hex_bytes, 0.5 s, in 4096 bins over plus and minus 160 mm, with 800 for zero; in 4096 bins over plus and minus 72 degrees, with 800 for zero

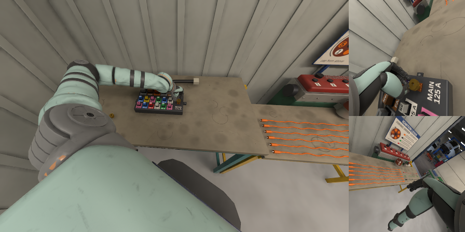R 586 200 -59, 0 100 0, 87 0 50, 81, tips 13 -10 103, 18 89 104, 3 90 105. L 15 527 480, 0 100 0, -68 0 -73, 3, tips 5 -38 98, 16 -58 105, 2 -49 103. Base. Camera 598, -1 83 56, 100 2 0

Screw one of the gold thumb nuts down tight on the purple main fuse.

7EA80380980080080000080080080080080080080080080080D8047FC8008008004D482991A80580D789805808724817800800800
